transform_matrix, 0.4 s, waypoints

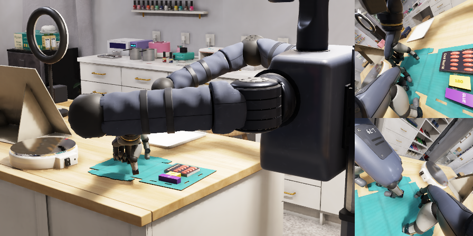R 618 -7 31, -2 -1 -100, 78 63 -2, 53, tips 15 1 125, 15 93 126, 6 44 74, -10 40 66, -21 39 60. L 539 73 20, 4 -3 -100, -75 66 -5, 27, tips 16 -18 106, 16 -76 107, 6 -44 74, -10 -40 66, -22 -39 60. Base. Camera -500 1237 538, 59 -78 -23, -80 -60 -2
right matrix: -0.625 0.780 -0.015 0.618 0.780 0.625 -0.014 -0.007 -0.001 -0.020 -1.000 0.031; gripper: 0.053; thumb: 0.015 0.001 0.125; index: 0.015 0.093 0.126; middle: 0.006 0.044 0.074; ring: -0.010 0.040 0.066; little: -0.021 0.039 0.060
left matrix: -0.656 -0.753 0.041 0.539 -0.755 0.655 -0.033 0.073 -0.002 -0.053 -0.999 0.020; gripper: 0.027; thumb: 0.016 -0.018 0.106; index: 0.016 -0.076 0.107; middle: 0.006 -0.044 0.074; ring: -0.010 -0.040 0.066; little: -0.022 -0.039 0.060
base: 0.000 0.000 0.000

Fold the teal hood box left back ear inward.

right matrix: -0.625 0.780 -0.015 0.618 0.781 0.625 -0.014 -0.007 -0.001 -0.020 -1.000 0.013; index: 0.015 0.094 0.126; middle: 0.006 0.044 0.075; ring: -0.010 0.040 0.067
left matrix: -0.656 -0.753 0.041 0.540 -0.755 0.655 -0.033 0.075 -0.002 -0.053 -0.999 0.006; little: -0.021 -0.039 0.060
